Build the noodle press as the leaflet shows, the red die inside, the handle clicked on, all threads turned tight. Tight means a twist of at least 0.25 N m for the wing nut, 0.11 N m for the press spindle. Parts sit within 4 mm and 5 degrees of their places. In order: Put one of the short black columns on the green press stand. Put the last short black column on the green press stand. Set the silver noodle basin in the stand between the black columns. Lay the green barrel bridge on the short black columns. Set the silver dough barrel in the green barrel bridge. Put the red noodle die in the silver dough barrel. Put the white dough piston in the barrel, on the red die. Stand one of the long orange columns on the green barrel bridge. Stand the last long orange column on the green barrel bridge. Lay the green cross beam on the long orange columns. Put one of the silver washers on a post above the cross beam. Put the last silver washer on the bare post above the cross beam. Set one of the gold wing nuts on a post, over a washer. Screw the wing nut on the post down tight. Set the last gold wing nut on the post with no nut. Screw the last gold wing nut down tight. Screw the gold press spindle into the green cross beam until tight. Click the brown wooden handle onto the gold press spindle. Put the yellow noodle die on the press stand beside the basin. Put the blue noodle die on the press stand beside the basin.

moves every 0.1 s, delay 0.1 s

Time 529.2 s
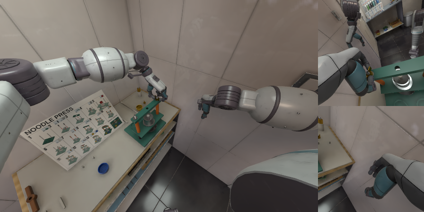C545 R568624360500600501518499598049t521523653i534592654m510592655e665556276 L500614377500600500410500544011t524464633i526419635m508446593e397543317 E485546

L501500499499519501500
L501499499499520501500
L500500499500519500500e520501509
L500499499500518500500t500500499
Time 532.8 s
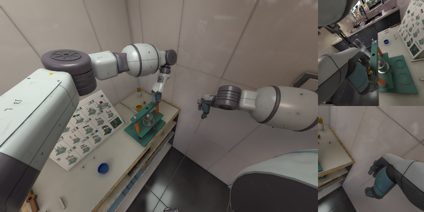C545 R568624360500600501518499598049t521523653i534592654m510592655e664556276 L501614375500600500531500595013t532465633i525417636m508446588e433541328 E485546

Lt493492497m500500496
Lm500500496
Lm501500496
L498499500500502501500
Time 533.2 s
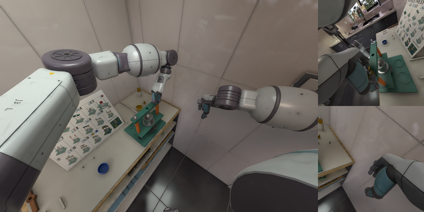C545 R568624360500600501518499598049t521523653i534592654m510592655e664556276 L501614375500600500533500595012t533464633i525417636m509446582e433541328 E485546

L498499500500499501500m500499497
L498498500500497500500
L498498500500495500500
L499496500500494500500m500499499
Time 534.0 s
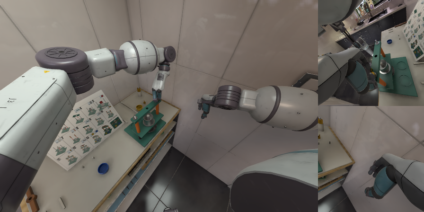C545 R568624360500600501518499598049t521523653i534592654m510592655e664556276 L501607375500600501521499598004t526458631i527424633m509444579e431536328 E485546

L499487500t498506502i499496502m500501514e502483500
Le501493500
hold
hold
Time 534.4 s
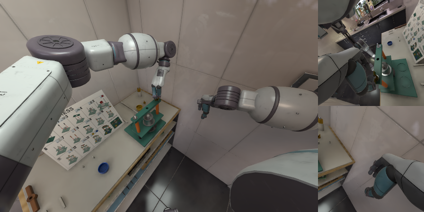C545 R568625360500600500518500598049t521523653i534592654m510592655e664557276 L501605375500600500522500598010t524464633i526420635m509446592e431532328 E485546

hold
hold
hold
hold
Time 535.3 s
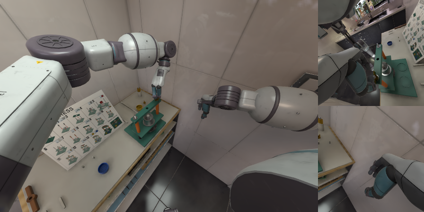C545 R568625360500600501518499598049t521523653i534592654m510592655e664556276 L501604375500600500522500598011t524464633i526420635m509445593e431532328 E485546

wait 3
L500499500501496500500
L500499500501492499500
L499498500502487498500
L499498500503483498500
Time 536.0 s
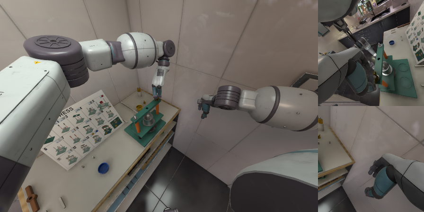C545 R568625360500600501518499598049t521523653i534592654m510592655e664556277 L501604376501600502512498599011t524464633i526420635m509445593e428532327 E485546

L498497500503480499500e479497496
L499497499503480499500
L499497499503480498500
L499496499503480498500e477497493
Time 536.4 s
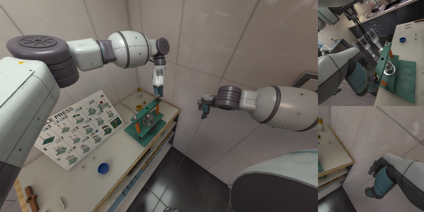C545 R569624360500600501518499598049t521523653i534592654m510592655e665556276 L501602375500600507484494598011t524464633i526420635m509445593e420531325 E485546

L498497499502479498500e478496493
L498497499501479499500
L498498499501480499500
L498497499501480498500e477497492
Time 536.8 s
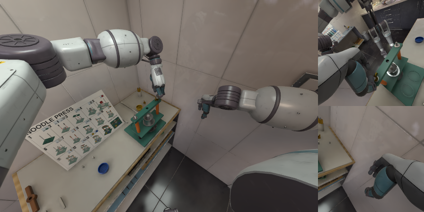C545 R568624360500600501518499598049t521523653i534592654m510592655e665556276 L500601375499600509456492589011t524464633i526420635m509445593e412530323 E485546

L497497499502480498500
L497497499501480499500
L497497499501480499500
L498497499501480498500e479494489
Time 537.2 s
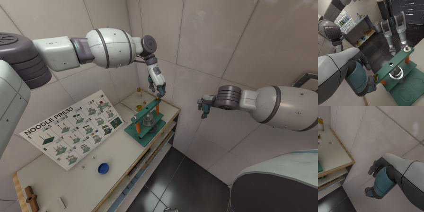C545 R569624360500600501518499598049t521523653i534592654m510592655e665556276 L499600375497600510432491573011t524464633i526420635m509445593e403528319 E485546

L497497499501479498500
L497497499501479498500
L498499498500480498500e481493490
L498498499501480498500
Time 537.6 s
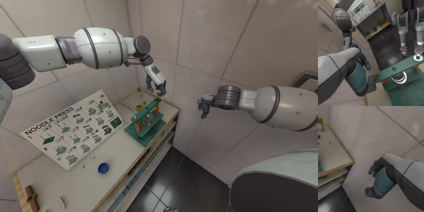C545 R568625360500600501518499598049t521523653i534592654m510592655e665556276 L498599374496600509414492550011t524464633i526420635m509445593e395526315 E485546

L498497500501480499500
L497498500500480498500
L498498500500480498500e485489489
L498499500501480498500
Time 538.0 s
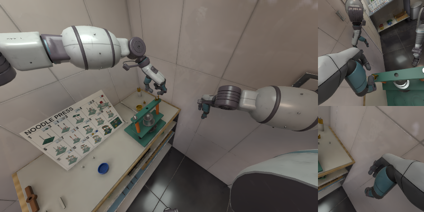C545 R568624360500600501518499598049t521523653i534592654m510592655e665556276 L497598374495600508403493524011t524464633i526420635m509445593e389521311 E485546

L499499500501480497500e488484489
L498500500500480497500
L498500500500480497500
L499500501500480497500
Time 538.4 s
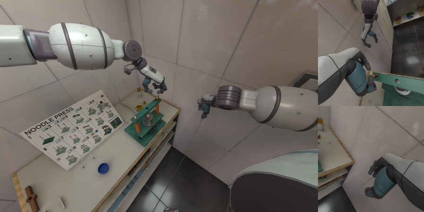C545 R568624360500600501518499598049t521523653i534592654m510592655e665556276 L497598374496600506400496495011t524464633i526420635m509445593e385515307 E485546

L500500501501480496500e496477490
L500500501501480496500
L500501501501480496500
L500502501501480496500e513461493
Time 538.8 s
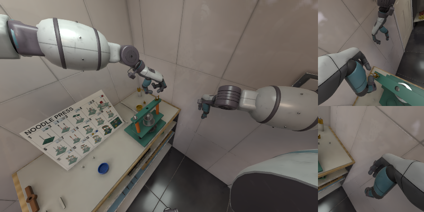C545 R568624360500600501518499598049t521523653i534592654m510592655e665556276 L497599375499600506406501467011t524464633i526420635m509445593e384505303 E485546

L501501502502480497500e521453493
L501500502502480497500e526453494
L502502501501482497500e532456496
L501503501501485498500e532461497
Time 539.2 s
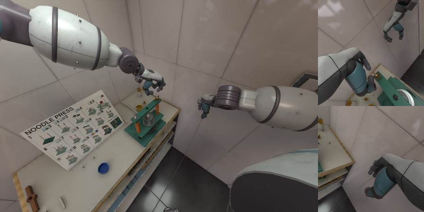C545 R568625360500600500518500598049t521523653i534592654m510592655e665556277 L497600375502600507418506443011t524464633i526420635m509445593e394487301 E485546

L501500501501486499500e518479498
L501504500500484499500e488515502
L501504501501482498500e473536505
L499502503501487498500e480529504
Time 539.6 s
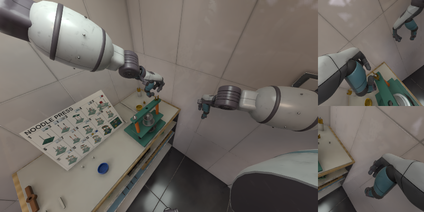C545 R568624360500600501518499598049t521523653i534592654m510592655e664556276 L498601375502600508433507426011t524464633i526420635m509445593e393488301 E485546

L499500502501495499500
hold
hold
hold
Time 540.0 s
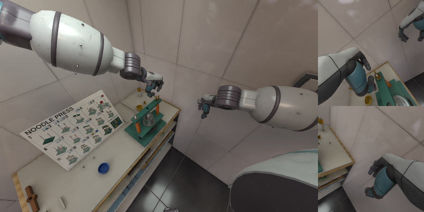C545 R568624360500600501518499598049t521523653i534592654m510592655e664556276 L498601376503600509436508423011t524464633i526420635m509445593e391491302 E485546

hold
hold
L499501501
L500500501
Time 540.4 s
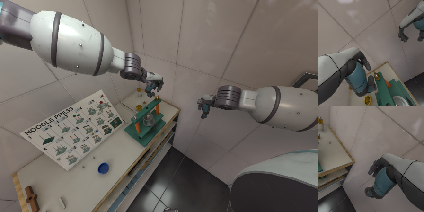C545 R569624360500600501518499598049t521523653i534592654m510592655e665556276 L498601376503600509436508424011t524464633i526420635m509445593e392491302 E485546

L500500501
hold
hold
L501502500500492500500
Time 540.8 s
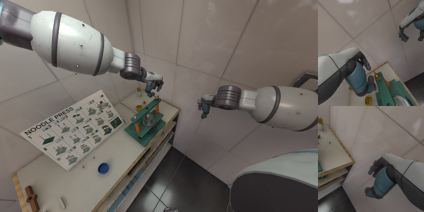C545 R568624360500600501518499598049t521523653i534592654m510592655e664556276 L498601376503600509436508424011t524464633i526420635m509445593e391491302 E485546

L502504500500484499500
L502506501500479499500
L502505502501479499500e504514509
L503504501500480499500
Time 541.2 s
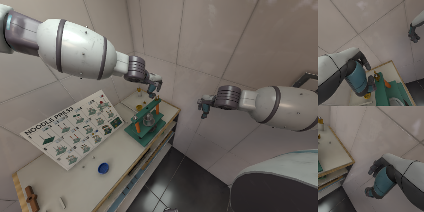C545 R569624360500600501518499598049t521523653i534592654m510592655e665556276 L498603376502600509458509410011t524464633i526420635m509445593e391498305 E485546

L503504501500480500500
L502505501499479500500
L502505501498479500500e519501512
L502504502498480500500e521498511
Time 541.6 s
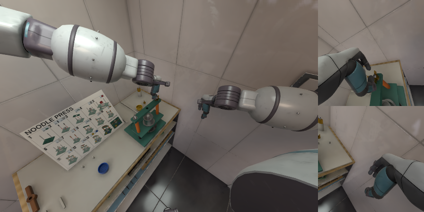C545 R568624360500600501518499598049t521523653i534592654m510592655e665556276 L499604377500600507485507401011t524464633i526420635m509445593e396501309 E485546

L501504502497480500500e522500511
L501503501497481500500e519500509
L500504500496482500500
L500504500497486500500e511507508
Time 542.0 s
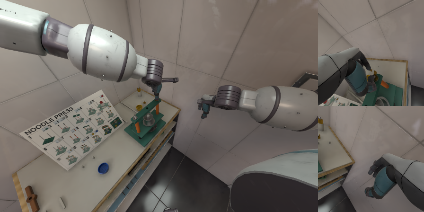C545 R568624360500600501518499598049t521523653i534592654m510592655e664556276 L499606377500600502512502401011t524464633i526420635m509445593e403501313 E485546

L500503501498490500500e504512506
L500506500499495500500e499516505
L499508501e497516504
L499512500e498515504
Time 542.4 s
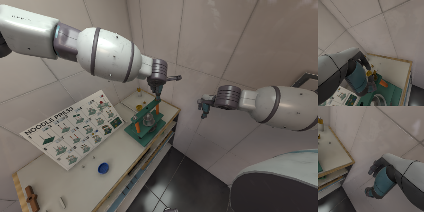C545 R568624360500600501518499598049t521523653i534592654m510592655e665556276 L499608377500600500522500402011t524464633i526420635m509445593e404507315 E485546

L500511500
L501510500500500500500
L501510499
L500506500500503500500
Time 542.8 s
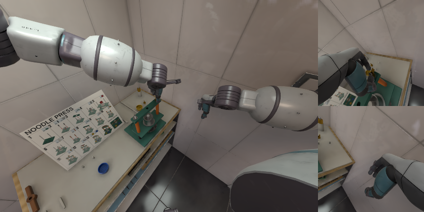C545 R568624360500600501518499598049t521523653i534592654m510592655e664556277 L499612377500600500522500402011t524464632i526420635m509445593e404510316 E485546

L499505501500508500500
L499504501500513500500t500501502
L499504501500517500500e487500494
L499504501500519500500t500502503e486499493
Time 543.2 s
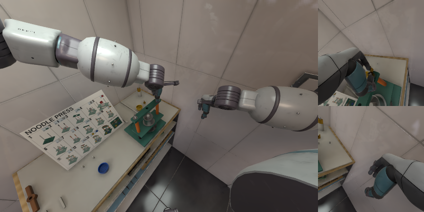C545 R568625360500600501518499598049t521523653i534592654m510592655e664556277 L499613377500600500506500400011t524464633i526420635m509445593e400511314 E485546

L499501502500520500500e485498492
L499500501500521500500
L499500501500521500500t498499500
L499501501499521499500
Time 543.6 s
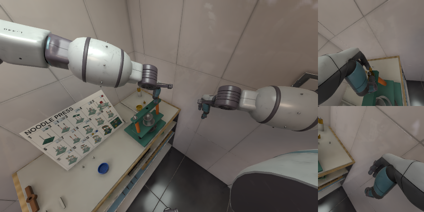C545 R568624360500600501518499598049t521523653i534592654m510592655e665556277 L499613377499600500478500402014t528466634i525417636m509445593e395510312 E485546

L499501502499521499500t494498500e489497493
L500501501500522500500t492498499i501504498
L500501501500522500500
L497501501500522500500t489496498i501507497
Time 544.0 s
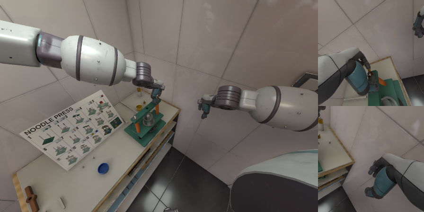C545 R568624360500600501518499598049t521523653i534592654m510592655e664556276 L500613377499600500452500412016t529467635i525415636m509445593e392509310 E485546

L494501503500521499500i501507497e497492495
L493501504499520499500t489495497i501508497
L492501506499519499500t488496498i500503500
L492501508499516499500t487497497i500498501
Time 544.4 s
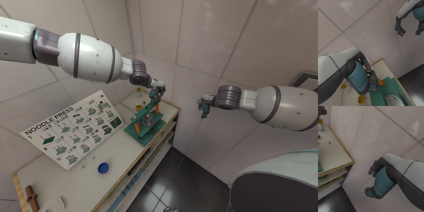C545 R568624360500600501518499598049t521523653i534592654m510592655e664556277 L501613377499600500431499428009t530464634i526423634m509445593e392506310 E485546

L491500509499512499500t485498497
L491501509
Lt484499498
Lt484500498
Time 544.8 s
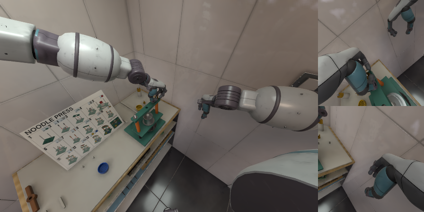C545 R568624360500600501518499598049t521523653i534592654m510592655e664556277 L501613377499600500424500435008t527461632i526420635m509445593e391506309 E485546

Lt485501498
L498501502500500500500t486502498
Lt487503499
L497500502t490503499
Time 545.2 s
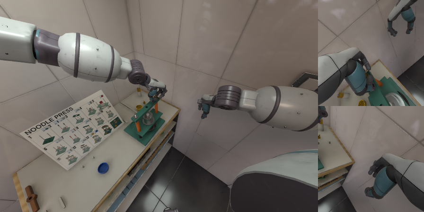C545 R568624360500600501518499598049t521523653i534592654m510592655e664556277 L502614376499600501424500435009t519461632i526420635m509445593e392506309 E485546

Lt492503500
Lt493504500
Lt495504500
Lt496504500
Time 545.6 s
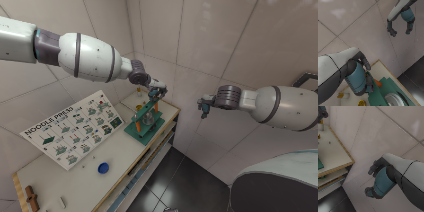C545 R568624360500600501518499598049t521523653i534592654m510592655e664556277 L502614376499600501424500435010t518463632i526420635m509445593e392506309 E485546

Lt497504500
Lt498504500
L496499502t498507501i499497500
L498492501t499510502i499494500
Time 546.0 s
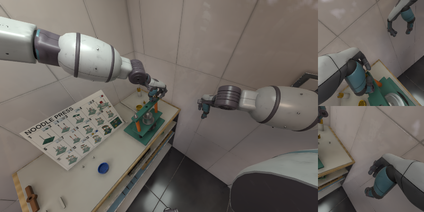C545 R568624360500600501518499598049t521523653i534592654m510592655e664556276 L501613376499600501424500435012t519465632i526419635m509445593e392506309 E485546

L499483500t500510502
L500475500t502506501e497487493
L500473501t505499500e497486493
L494477510500502501500t505496500e495494495
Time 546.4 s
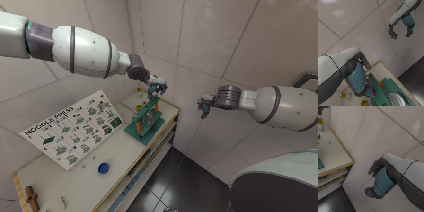C545 R568624360500600501518499598049t521523653i534592654m510592655e665556276 L501605377499600501424500435024t520474634i525414635m509445593e391502306 E485546

L485487521501504502500e492508498
L477501534502506502500e491521502
L472513541504508503500t501498499e492531506
L471527542504509503500e494540509
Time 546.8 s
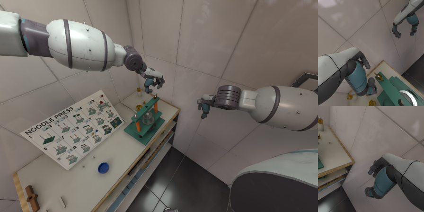C545 R568625360500600501518499598049t521523653i534592654m510592655e664556277 L493604389496600504419499441020t524470633i525414635m509445593e388509307 E485546

L474532539504509503500t500499500
L477535536505508503500
L479540533505508503500
L479543532505508503500e505544509
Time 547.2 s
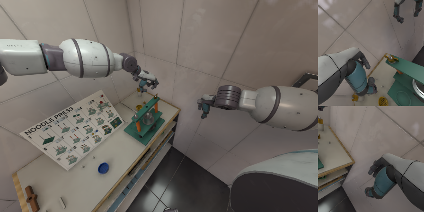C545 R568625360500600501518499598049t521523653i534592654m510592655e664556276 L484618404494599510413499451019t524469633i525414635m509445593e388528311 E485546

L479543533505508503500e507543508
L480544532505507502500e510544507
L481546531505507502500e512547506
R500499500 L481544530505507502500e515546505
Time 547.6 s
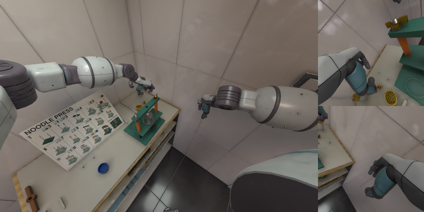C545 R568624360500600501518499598049t521523653i534592654m510592655e665556276 L476636418493598517408500461019t524469633i525414635m509445593e392546314 E485546

L481546529505507502500e519547505
L483545528505507502500e523545505
L484542527505506502500e527542505
L488535521504505501500e525534504
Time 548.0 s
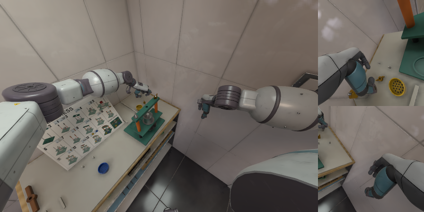C545 R568624360500600501518499598049t521523653i534592654m510592655e665556276 L468654430493597523405500470019t524469633i525414635m509445593e401565316 E485546

L491524515503503501500
L495512508502502501500
hold
L500501500
